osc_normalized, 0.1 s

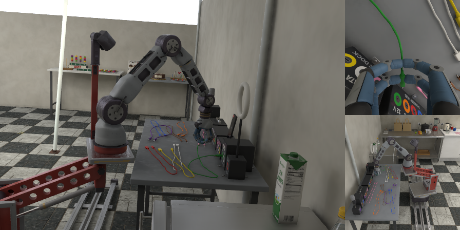R 822 104 858, 2 2 -100, -61 79 0, 0, tips 18 -5 130, 18 6 131, -18 10 129, -18 -11 129. Base. Camera 102 -1637 1420, 28 93 -21, 96 -28 7

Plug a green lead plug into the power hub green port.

[-0.009, 0.086, 0.009, -0.002, 0.000, -0.176, 1.00, -0.003, 0.008, -0.003, 0.000, 0.000, 0.000, 0.000, 0.000, 0.000, 0.000, 0.000, 0.000, 0.000, 0.000, 0.000]
